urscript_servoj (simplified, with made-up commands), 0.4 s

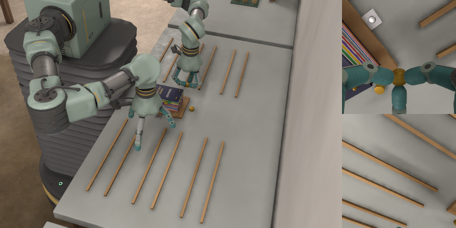R joints 97 62 -95 124 -121 108 118, 400 -292 120, 0 1 -100, 1 100 1, 142, tips 0 -82 147, 71 41 147, -71 41 147. L joints 79 18 -83 103 -140 118 130, 453 29 61, 0 0 -100, 7 100 0, 14, tips 0 16 133, 13 -8 132, -13 -7 132. Torso joints 265. Base. Camera 690 -1065 968, -19 70 -69, 96 29 2
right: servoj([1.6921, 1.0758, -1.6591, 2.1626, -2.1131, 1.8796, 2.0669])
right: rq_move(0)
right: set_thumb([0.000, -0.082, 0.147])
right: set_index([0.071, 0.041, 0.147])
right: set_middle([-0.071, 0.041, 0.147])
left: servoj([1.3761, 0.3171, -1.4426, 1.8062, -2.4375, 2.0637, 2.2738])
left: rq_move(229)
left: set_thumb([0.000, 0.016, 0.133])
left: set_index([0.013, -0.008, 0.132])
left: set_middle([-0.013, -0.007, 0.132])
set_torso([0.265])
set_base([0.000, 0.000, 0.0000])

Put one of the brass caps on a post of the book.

left: servoj([1.4082, 0.2218, -1.3716, 1.8033, -2.4730, 2.2015, 2.5961])
left: rq_move(255)
left: set_thumb([0.000, 0.014, 0.131])
left: set_index([0.009, -0.005, 0.130])
left: set_middle([-0.010, -0.006, 0.130])
set_base([0.000, 0.000, -0.0003])
